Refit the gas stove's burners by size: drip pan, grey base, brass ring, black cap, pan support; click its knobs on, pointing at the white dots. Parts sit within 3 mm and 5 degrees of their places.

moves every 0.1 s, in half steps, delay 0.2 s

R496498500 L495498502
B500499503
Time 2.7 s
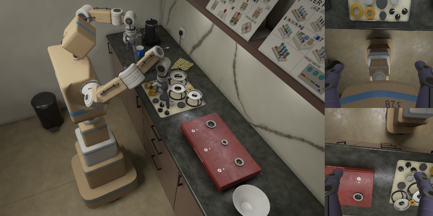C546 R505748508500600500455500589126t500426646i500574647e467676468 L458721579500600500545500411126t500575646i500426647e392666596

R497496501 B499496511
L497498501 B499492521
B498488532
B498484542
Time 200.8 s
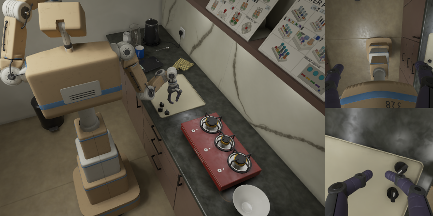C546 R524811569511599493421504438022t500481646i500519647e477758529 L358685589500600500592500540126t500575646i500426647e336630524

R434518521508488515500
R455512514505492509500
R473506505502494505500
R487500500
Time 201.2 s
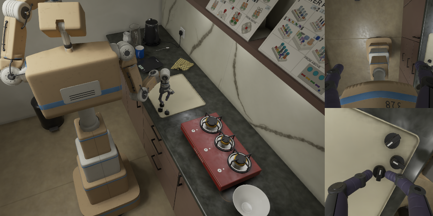C546 R510816575501600499427501432022t500481646i500519647e468761531 L358685589500600500592500540126t500575646i500426647e336630524

R496498498
hold
hold
hold
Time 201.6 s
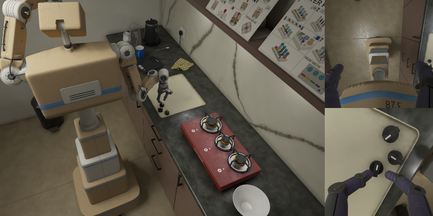C546 R508817575500600500428500431022t500481646i500519647e467761531 L358685589500600500592500540126t500575646i500426647e336630524

hold
hold
R500498496
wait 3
R498496499502502501500
R497496501503506499500
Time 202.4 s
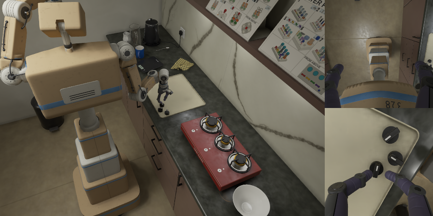C546 R509817575500600500428500431022t500481646i500519647e467761531 L358685589500600500592500540126t500575646i500426647e336630524

R497498505501514498500
R497498507501518498500
R497498507500518500500
R497496507499516502500
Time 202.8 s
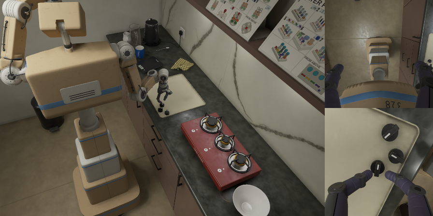C546 R508817576501600500422501438022t500481646i500519647e467761532 L358685589500600500592500540126t500575646i500426647e336630524

R498496504499512502500
hold
R498498499500502500500
hold
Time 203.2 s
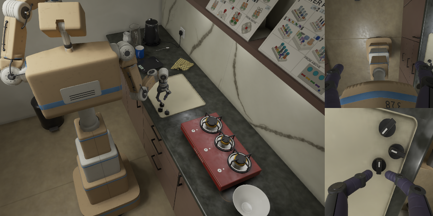C546 R508817577500600500417500445022t500481646i500519647e469761533 L358685589500600500592500540126t500575646i500426647e336630524

hold
hold
R499506497
R498518499
R496530498503500499500
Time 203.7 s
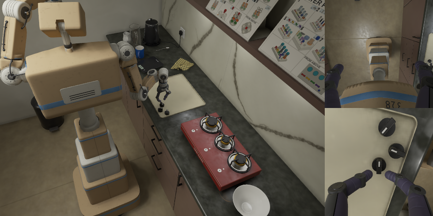C546 R508817578500600500416500445022t500481646i500519647e468761533 L358685589500600500592500540126t500575646i500426647e336630524

R496538498
R496532498500500500500
R499520497
R500508496
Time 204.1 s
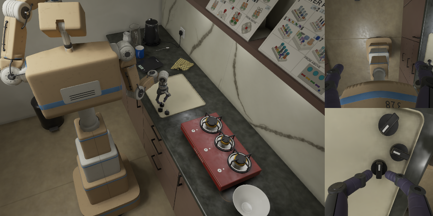C546 R507825578500600501416500445022t500481646i500519647e460763541 L358685589500600500592500540126t500575646i500426647e336630524

hold
hold
Rt500505500i500495500
hold
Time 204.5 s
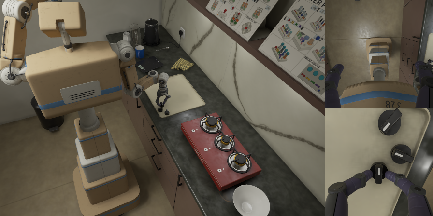C546 R508827578500600500417500445022t500481646i500519647e459763543 L358685589500600500592500540126t500575646i500426647e336630524

Ri500495500
Rt500505500i500495500
Rt500499500i500495500
Rt500499500i500495500
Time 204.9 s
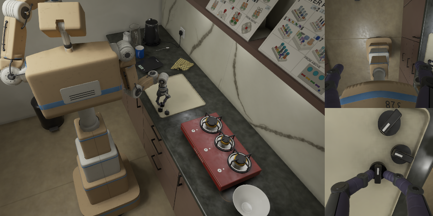C546 R508827578500600500416500445013t500485646i500514647e459763543 L358685589500600500592500540126t500575646i500426647e336630524

Rt500502499i500498499
Rt500518493i500478489
Rt500532482i500461472
Rt500538473i500451456
